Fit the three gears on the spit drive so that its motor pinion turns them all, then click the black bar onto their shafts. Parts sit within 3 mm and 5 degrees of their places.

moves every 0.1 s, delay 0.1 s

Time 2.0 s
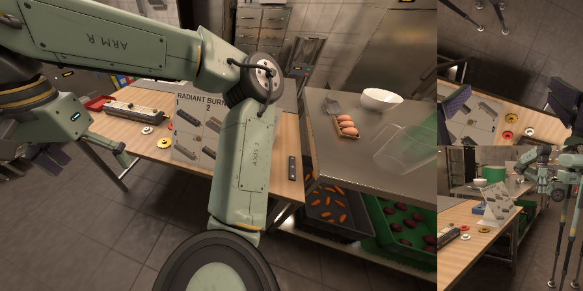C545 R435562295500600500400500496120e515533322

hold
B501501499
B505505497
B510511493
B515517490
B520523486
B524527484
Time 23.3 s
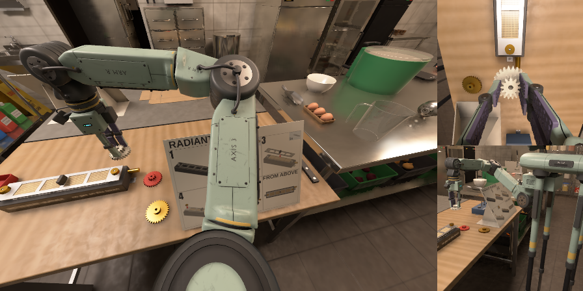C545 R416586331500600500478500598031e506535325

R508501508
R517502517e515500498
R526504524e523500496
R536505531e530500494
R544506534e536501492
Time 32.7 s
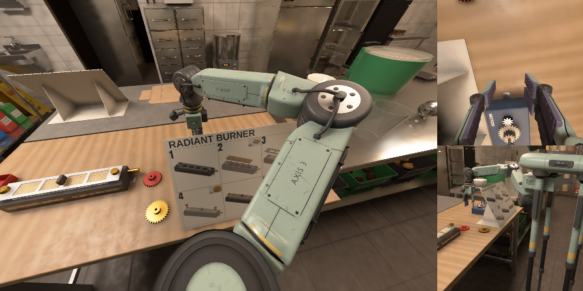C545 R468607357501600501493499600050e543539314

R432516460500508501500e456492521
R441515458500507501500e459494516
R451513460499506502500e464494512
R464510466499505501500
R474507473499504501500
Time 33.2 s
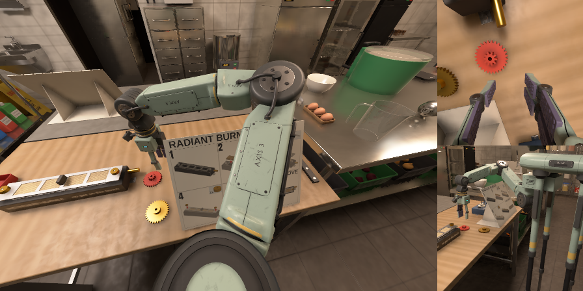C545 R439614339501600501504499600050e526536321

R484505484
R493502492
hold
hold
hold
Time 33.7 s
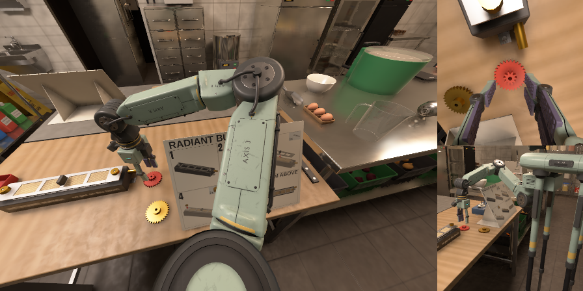C545 R431617331500600500507500600050e519535323

R500501501
R500506501
R500520500
R499529499
R499523499
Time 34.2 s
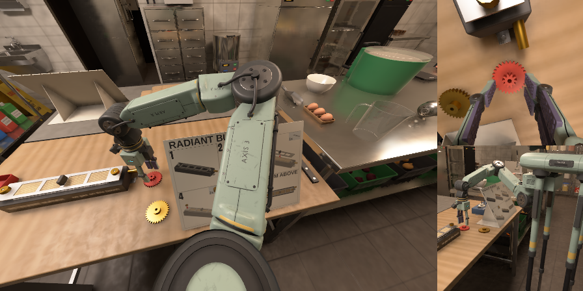C545 R431624331500600500507500600050e518538325

R500510499
hold
hold
hold
R500499500500500500465
hold
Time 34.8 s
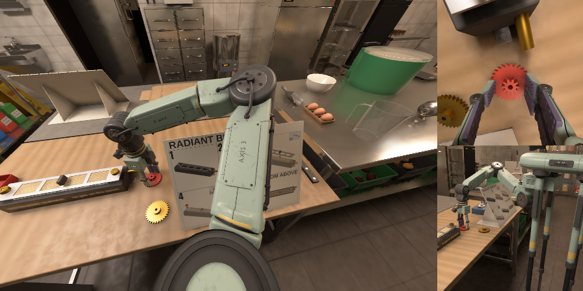C545 R431626331500600500507500600050e517539325

hold
hold
hold
hold
hold
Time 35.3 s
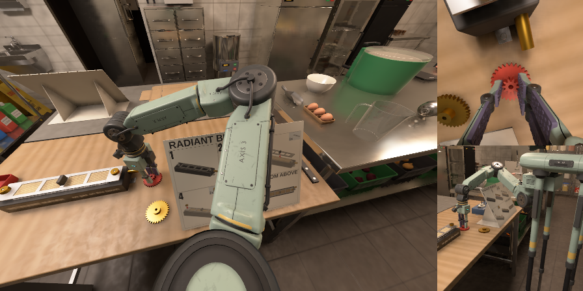C545 R431626331500600500507500600026e517539325

hold
hold
hold
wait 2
R500497502
R499485506501499500500e502500499
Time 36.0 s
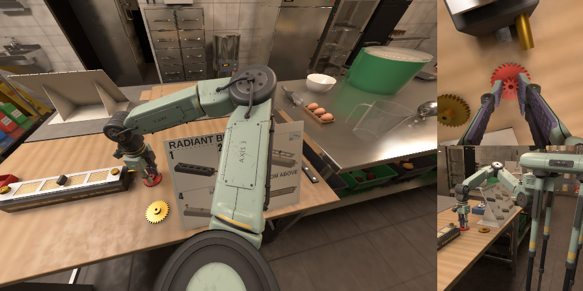C545 R431626331500600500507500600025e517539325

R499464513501496500500e506498497
R502443518501493499500e508496495
R505432517500492499500e510494494
R508435513499492500500e509495495
R508453508499494500500e506497497
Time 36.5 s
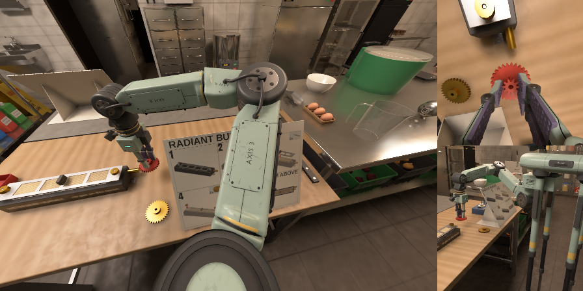C545 R432605337500600501499499600025e521537323

R505476503
hold
R500500500
hold
hold
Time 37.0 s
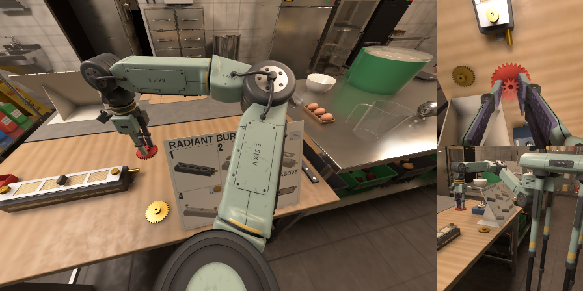C545 R434593339500600500494500600025e523536322

R501500501
R507500506500499500500
R517501515500498500500e513500495
R529502524499497500500e521498491
R542503531499496500500e528497486
R554503536500495500500e534497482
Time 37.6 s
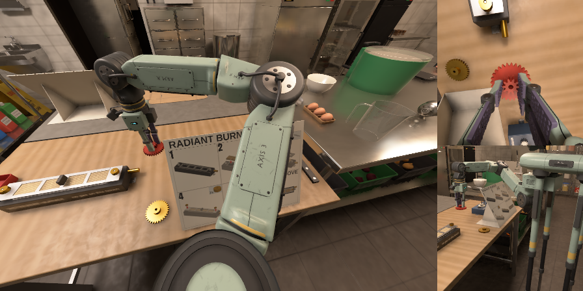C545 R440593345500600500491500600025e528536321

R566504538500493500500e539497477
R575504537500493500500e540497473
R584504533500493500500e540496469
R588503527501493499500e538496466
R591503520501493499500e536496463
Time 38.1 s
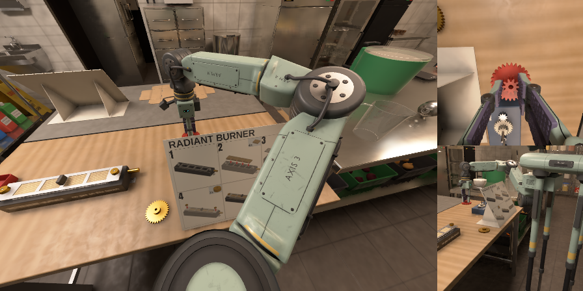C545 R480595364499600499479501598025e551535304

R588504513500493499500e531496463
R583503506500493499500e526496465
R573502501500494499500e521496468
R560502497501495499500e516497472
R545502496e511498479
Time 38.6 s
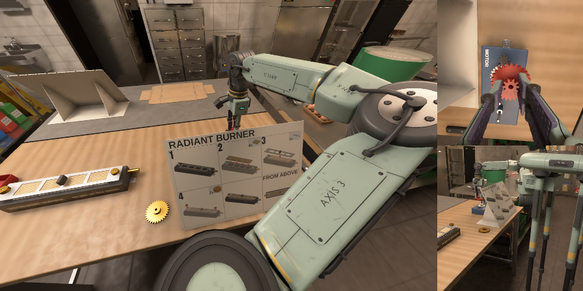C545 R522597369499600500468500595025e564534287

R527501496500498499500e506499487
R512500498e502499495
Re500499499
hold
hold
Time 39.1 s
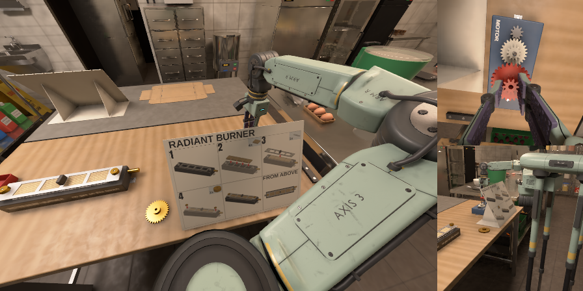C545 R532597367500600500465500594025e566533284

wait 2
R500500500
R500503500
R501505500e505508502
R500506500e506511502
R500506500e505509502
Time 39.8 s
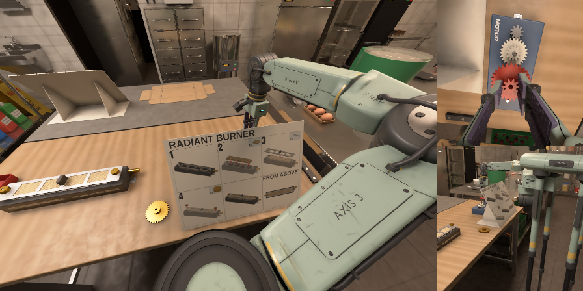C545 R532599367500600500465500594025e568536284

R500506500e503507501
R500506500500499500500e503506501
R500506500e503506501
R500506500500500500500e503506501
R500506500e503507501
